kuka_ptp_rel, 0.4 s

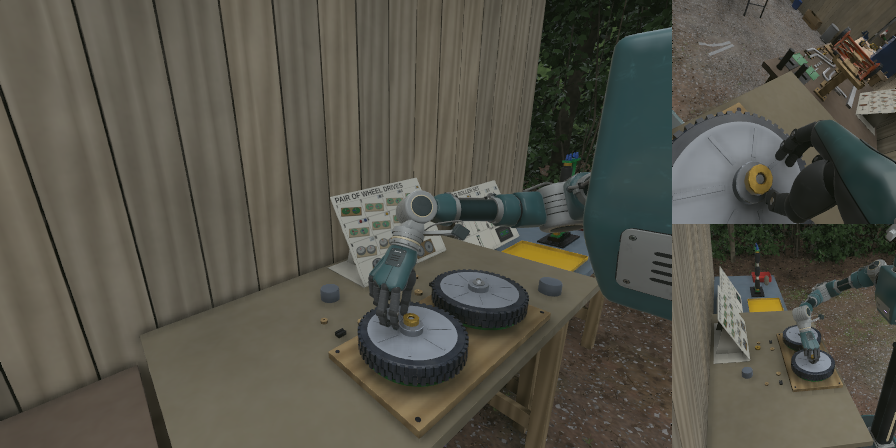R joints 48 36 -65 105 85 -70 -50, 416 9 115, 0 1 -100, -26 96 0, 36, tips 15 21 125, 24 72 125, 6 73 125, -10 41 66, -21 39 60. Torso joints 777. Base. Camera 23 437 501, 77 -56 -31, -60 -80 -5

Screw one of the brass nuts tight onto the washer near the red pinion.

PTP_REL {A1 0.01, A2 -0.23, A3 -0.05, A4 -0.22, A5 -0.10, A6 0.04, A7 -0.01}
GRIP(35.7)
